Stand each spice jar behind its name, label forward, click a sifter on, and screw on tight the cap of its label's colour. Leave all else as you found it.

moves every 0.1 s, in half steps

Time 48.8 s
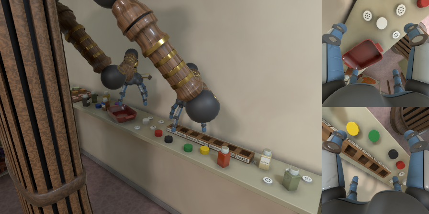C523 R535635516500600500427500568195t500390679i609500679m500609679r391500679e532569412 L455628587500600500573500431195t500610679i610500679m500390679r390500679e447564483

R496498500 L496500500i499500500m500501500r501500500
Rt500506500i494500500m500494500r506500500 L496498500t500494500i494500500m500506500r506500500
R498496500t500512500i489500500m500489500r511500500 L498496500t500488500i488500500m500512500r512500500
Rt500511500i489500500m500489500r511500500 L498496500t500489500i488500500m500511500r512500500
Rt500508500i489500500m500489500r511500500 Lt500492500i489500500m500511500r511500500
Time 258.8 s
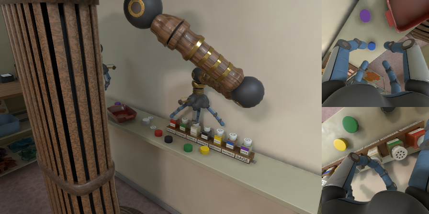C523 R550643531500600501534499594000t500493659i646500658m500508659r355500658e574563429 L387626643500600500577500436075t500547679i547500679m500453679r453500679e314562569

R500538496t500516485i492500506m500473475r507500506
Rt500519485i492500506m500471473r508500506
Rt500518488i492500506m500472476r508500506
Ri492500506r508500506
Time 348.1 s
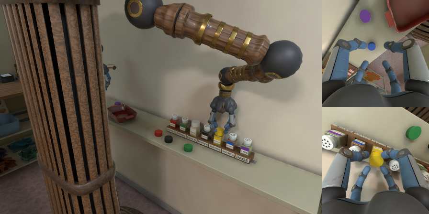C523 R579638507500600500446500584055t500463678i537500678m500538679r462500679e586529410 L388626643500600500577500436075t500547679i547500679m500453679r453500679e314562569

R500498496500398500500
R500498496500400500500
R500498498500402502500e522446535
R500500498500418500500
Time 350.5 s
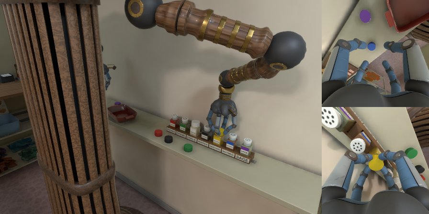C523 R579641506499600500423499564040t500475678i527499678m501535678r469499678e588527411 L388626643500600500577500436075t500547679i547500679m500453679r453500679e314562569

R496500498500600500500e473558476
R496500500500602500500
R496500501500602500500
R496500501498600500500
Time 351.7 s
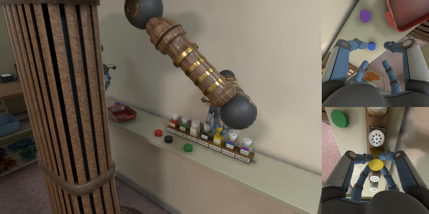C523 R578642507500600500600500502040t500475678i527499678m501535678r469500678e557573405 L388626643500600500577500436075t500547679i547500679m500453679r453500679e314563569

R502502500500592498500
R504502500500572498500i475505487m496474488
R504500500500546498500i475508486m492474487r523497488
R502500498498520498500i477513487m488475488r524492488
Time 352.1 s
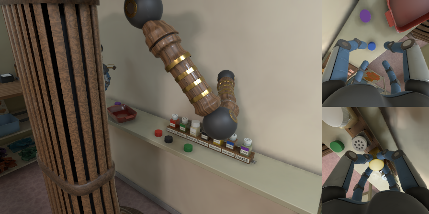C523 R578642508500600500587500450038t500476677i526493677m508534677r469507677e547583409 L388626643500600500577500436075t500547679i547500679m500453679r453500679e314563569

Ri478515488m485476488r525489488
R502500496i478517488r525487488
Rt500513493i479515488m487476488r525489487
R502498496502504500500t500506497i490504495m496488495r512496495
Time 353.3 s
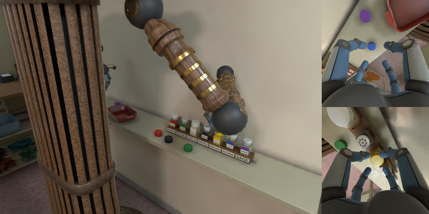C523 R576635507501600500588499453064t500461678i538496678m504545678r458504678e555575406 L388626643500600500577500436075t500547679i547500679m500453679r453500679e314562569

R413488483500448500500m497506501r494497501e526460473
R394512481500434502500i504502500m498500500r499498500e513472475
R384536480500428502500m499497500e512478483
R390560480500432502500i501501500e511484493
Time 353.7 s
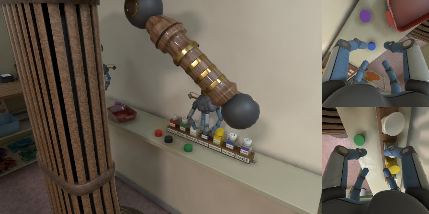C523 R554638504502600500600499499077t500453679i547499678m501549679r453501679e559567400 L388626643500600500577500436075t500547679i547500679m500453679r453500679e314562569

R403578484500440502500e509492505
R431568487500458502500
R463542491500476502500
R482518496
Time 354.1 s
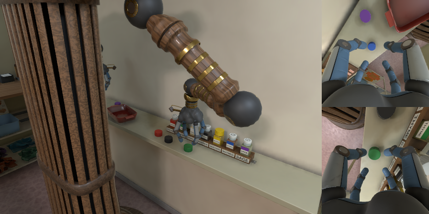C523 R538652502501600500595499532075t500453679i547500678m501548679r453500678e561567401 L388626643500600500577500436075t500547679i547500679m500453679r453500679e314562569

R494506497502498502500
hold
hold
hold
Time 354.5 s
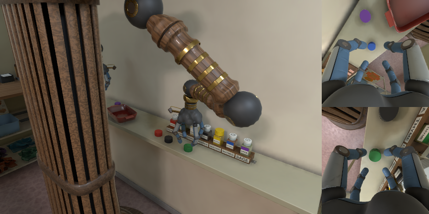C523 R537652502500600500594499533075t500453679i547500678m501548679r453500678e561567401 L388626643500600500577500436075t500547679i547500679m500453679r453500679e314562569

hold
hold
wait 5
R500506498t500505500i496500500m499495500r504500500
R500512498
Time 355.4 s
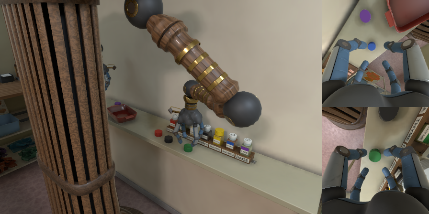C523 R537653502500600500594499533070t500455679i545500679m500545679r455500678e560567401 L388626643500600500577500436075t500547679i547500679m500453679r453500679e314562569

R500520496t500505500i496500500m500495500r504500500
R500528496t500505500i496500500m500495500r504500500
R498530498t500505500i496500500m500495500r504500500
R498530498t500505500i496500500m500495500r504500500
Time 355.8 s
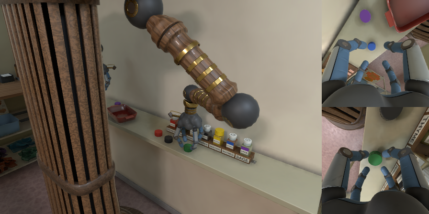C523 R537660501500600500594500533058t500462679i540500678m500539679r459500678e559568401 L388626643500600500577500436075t500547679i547500679m500453679r453500679e314562569

R500524498t500505500i496500500m500495500r504500500
R500514498t500505500i496500500m500495500r504500500
R500506496t500505500i496500500m500495500r504500500
Rt500505500i496500500m500495500r504500500
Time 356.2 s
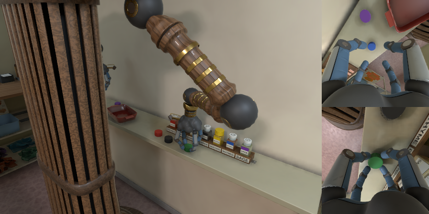C523 R537663501500600500594499533046t500468679i536500679m500534679r464500678e558569402 L388626643500600500577500436075t500547679i547500679m500453679r453500679e314562569

Rt500505500i496500500m500495500r504500500
Rt500501500i496500501m500499500r504500501
Ri496500500r504500500
Ri495500500r505500500
Rt500502499i499500499m500497499r501500499
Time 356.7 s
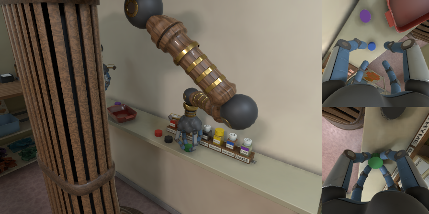C523 R537663501500600500594499533045t500469679i532500679m500533680r468500679e558569402 L388626643500600500577500436075t500547679i547500679m500453679r453500679e314562569

Rt500507497i492500496m500490496r508500496
Rt500512494i484500492m500482492r516500492
Rt500515493i479500490m500477489r521500490
R498498498
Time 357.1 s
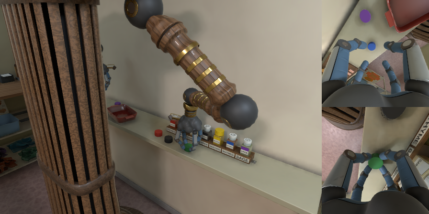C523 R537663501500600500594499533041t500471678i530500678m500531679r470501678e558569402 L388626643500600500577500436075t500547679i547500679m500453679r453500679e314562569

R498492498500498500500m500479490
R500480500500494500500r519499491
R499454506500482500500
R499430512500466500500
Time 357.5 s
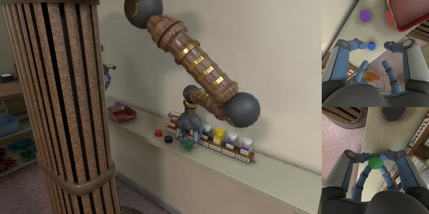C523 R537657502500600500592499539040t500471678i530499678m500531679r470500678e561567402 L388626643500600500577500436075t500547679i547500679m500453679r453500679e314562569

R500418520500446500500
R501414524500432500500
R499416528500426500500
R499424528500424500500
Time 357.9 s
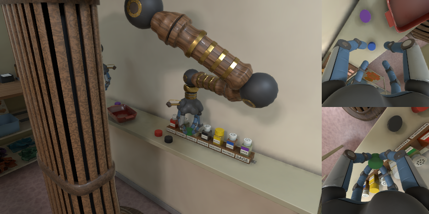C523 R537639508501600501563499578040t500471678i530500678m500531679r470500678e576552412 L388626643500600500577500436075t500547679i547500679m500453679r453500679e314562569

R499448528500422500500e562422566
R499474526498422502500
R499490526498424502500
R499496526500424500500
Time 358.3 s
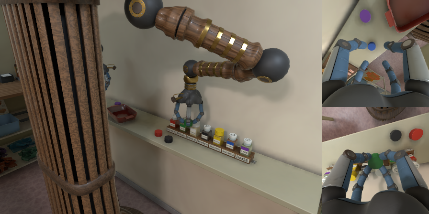C523 R537631514500600500507500600040t500471678i530500678m500531679r470500678e588537427 L388626643500600500577500436075t500547679i547500679m500453679r453500679e314562569

R499500526502424500500
R499500526502424502500
R499498526500424502500e520446567
R499498528500424500500e518446569
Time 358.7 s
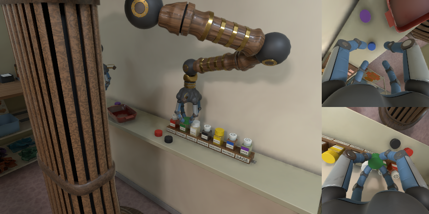C523 R537631521500600500450500586040t500471678i530500678m500531679r470500678e593526441 L388626643500600500577500436075t500547679i547500679m500453679r453500679e314562569

R499498528502424500500e512450564
R499500526502424500500
R499498524500424500500
R499498526500424500500
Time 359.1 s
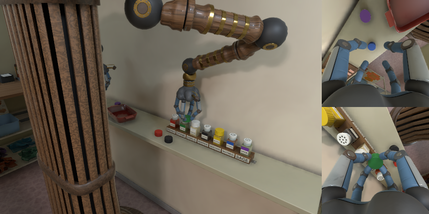C523 R536631527500600500410500543040t500471678i530500678m500531679r470500678e596515455 L388626643500600500577500436075t500547679i547500679m500453679r453500679e314563569

R499498528500424500500
R499498526500424500500e496454562
R499500526502424500500e493458560
R499498526502424500500
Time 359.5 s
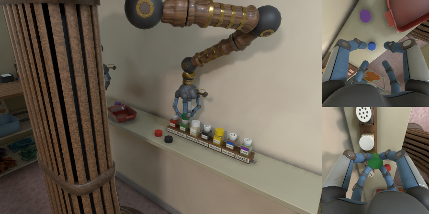C523 R536631534500600500401500485040t500471678i530500678m500531679r470500678e595505468 L388626643500600500577500436075t500547679i547500679m500453679r453500679e314562569

R499498526500424500500
R499498524500424500500
R499498524500430500500
R500498520500442500500i481501491m501478489e487474541
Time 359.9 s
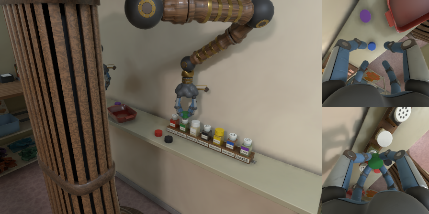C523 R536631541500600499425500433040t500471678i530500678m500531679r470500678e592498480 L388626643500600500577500436075t500547679i547500679m500453679r453500679e314562569

R501500510500462500500e490482529
R500500504502480502500
hold
hold
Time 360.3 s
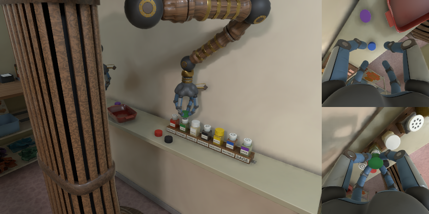C523 R536631543499600500440499420040t500471678i530500678m500531679r470500678e591495483 L388626643500600500577500436075t500547679i547500679m500453679r453500679e314562569

hold
hold
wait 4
R500498496
hold
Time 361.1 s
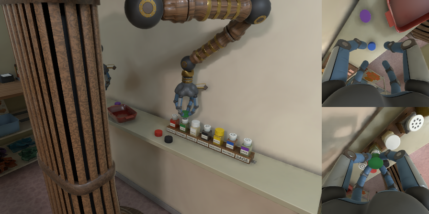C523 R536631543499600500439499420040t500471678i530500678m500531679r470500678e591495483 L388626643500600500577500436075t500547679i547500679m500453679r453500679e314562569

hold
R500504498
R502512496
R502520496
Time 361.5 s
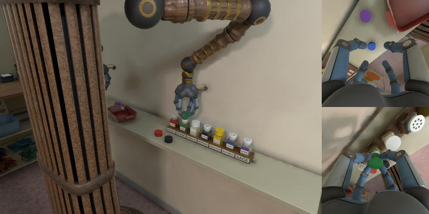C523 R536633543499600500439499420040t500471678i530500678m500531679r470500678e591496483 L388626643500600500577500436075t500547679i547500679m500453679r453500679e314562569

R502526496
R500528496
R500526496500500498500e498536500
R498520498e501544488
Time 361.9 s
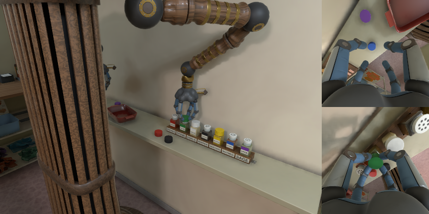C523 R536639543500600499439499420040t500471678i530500678m500531679r470500678e591502483 L388626643500600500577500436075t500547679i547500679m500453679r453500679e314562569

R498514498500504500500e504536482
R500506496500524500500e505532478
R500504496500548500500
R500504496500574500500
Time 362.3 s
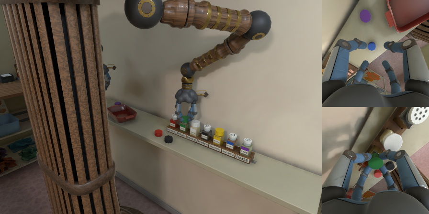C523 R536640543500600499421499439040t500471678i530499678m500531678r470500678e592510478 L388626643500600500577500436075t500547679i547500679m500453679r453500679e314562569

R500504496500594500500e502550464
R500504496500602500500
R500504496500604500500
R500504496500604500500
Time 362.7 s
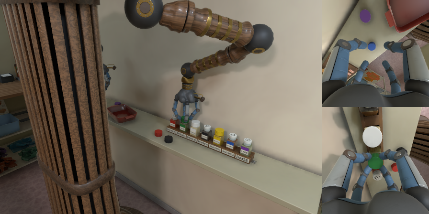C523 R536640543499600500401499512040t500471678i530499678m500531678r470501678e592522468 L388626643500600500577500436075t500547679i547500679m500453679r453500679e314562569

R500504496500604500500e491562463
R500504496500604500500
R499504496500604500500
R499504496500604500500
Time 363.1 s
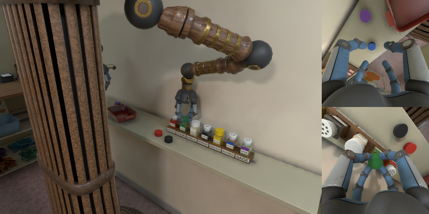C523 R536640542499600500439499579040t500471678i530499678m500531678r470500678e590536459 L388626643500600500577500436075t500547679i547500679m500453679r453500679e314563569

R499504496500602500500e476564467
R499504496500602500500
R499504496500604498500
R498504498500604498500e463572471
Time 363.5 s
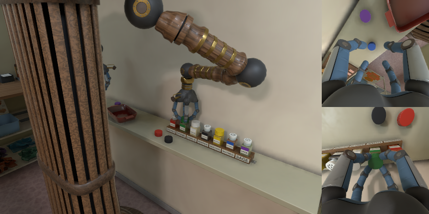C523 R536641542500600500514500599040t500471678i530499678m500531678r470500678e583551451 L388626643500600500577500436075t500547679i547500679m500453679r453500679e314562569

R500504498500602500500
R500504498500594500500e459564477
R500504498500586500500i481503491m500479490r519498491e469544486
R500504498500588498500
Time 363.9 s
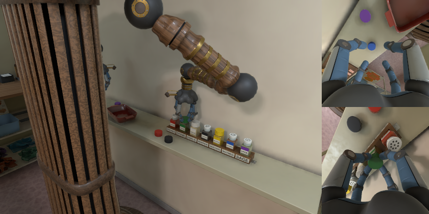C523 R536641542500600500575500566040t500471678i530499678m500531678r470500678e575564446 L388626643500600500577500436075t500547679i547500679m500453679r453500679e314562569

R500504498500596498500e452560484
R500504498500602500500
R500504498500604500500e433568486
R500504498500592498500
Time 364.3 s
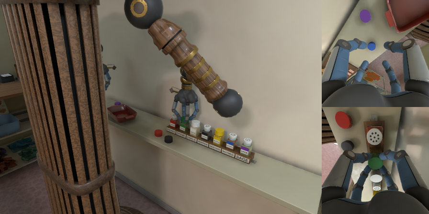C523 R536641543500600500600500496040t500471678i530500678m500531678r470500678e563578442 L388626643500600500577500436075t500547679i547500679m500453679r453500679e314562569

R500504498500574498500
R500504496500548498500
R500504496500522498500
hold
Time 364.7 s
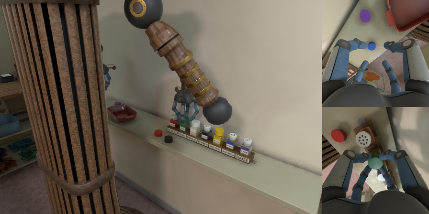C523 R536641543501600500594499467040t500471678i530500678m500531678r470500678e554585441 L388626643500600500577500436075t500547679i547500679m500453679r453500679e314562569

R500504496500500500500
hold
R500502498t500507497i490501496m501489496r510499496
R500500498t500501500i499500500m500499500r501500500
R500496496500492500500t500499500i501500500m500501500r499500500e516490504
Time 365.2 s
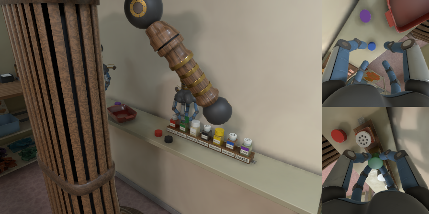C523 R536641543500600500594500467042t500470679i531500678m500531679r469500678e554585441 L388626643500600500577500436075t500547679i547500679m500453679r453500679e314562569

R500490496500480500500t500499500i501500500m500501500r499500500e526480505
R500486498500454500500t500498499i502500499m500501499r499500499e539466509
R500486498500422500500t500498499i502500499m500502499r498500499e561446512
R500490496500402500500t500495500i505500500m500504500r495500500e571432515
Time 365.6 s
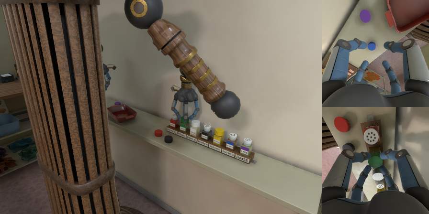C523 R536639543501600500600499503046t500468678i533500678m500533678r467500678e563578442 L388626643500600500577500436075t500547679i547500679m500453679r453500679e314562569

R500496496500396502500e568426519
R500498498500394502500i503500501r497500501
R502498498502392502500
R500498496500392502500t500499500e553424527
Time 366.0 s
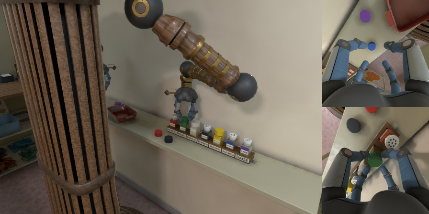C523 R536638543501600500566499576054t500463679i537500679m500537679r463500679e577562447 L388626643500600500577500436075t500547679i547500679m500453679r453500679e314562569

R500498496500394500500
R502498498500394502500
R500500498500396502500e536428535
R500500496500398502500
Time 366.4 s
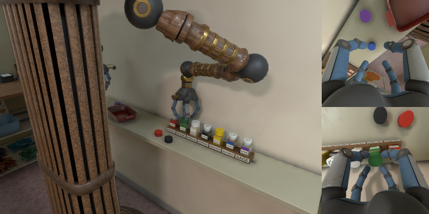C523 R536638543500600500489500599055t500463679i537500679m500537679r463500679e586545454 L388626643500600500577500436075t500547679i547500679m500453679r453500679e314562569

R500498496500398500500
R500498498500398500500e522434537
R500498498500398502500
R502498498500398502500
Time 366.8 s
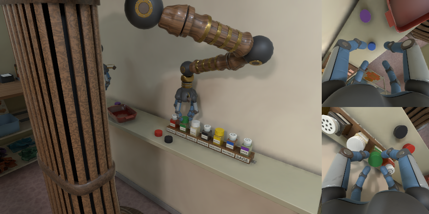C523 R536638543500600500421500562055t500463679i537500679m500537679r463500679e591530462 L388626643500600500577500436075t500547679i547500679m500453679r453500679e314562569

R500498496500398500500e511438538
R500498496500398500500
R500498496500398500500
R500498498500406500500e501448538
